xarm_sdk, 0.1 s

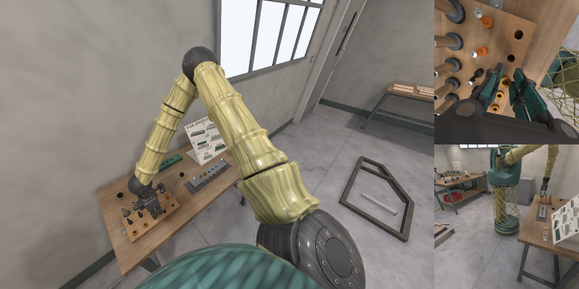R 565 -52 894, 0 0 -100, -100 -2 0, 22. Base. Camera 114 -55 1607, 57 -51 -64, -66 -75 0
arm.set_servo_cartesian([564.9, -51.7, 893.6, 180.0, 0.1, -88.8])
arm.set_gripper_position(170)
base.move(0.0, 0.0, 0.0)

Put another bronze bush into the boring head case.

arm.set_servo_cartesian([569.9, -89.6, 920.7, 179.8, 0.1, -88.8])
arm.set_gripper_position(0)
base.move(0.1, 0.0, 0.0)
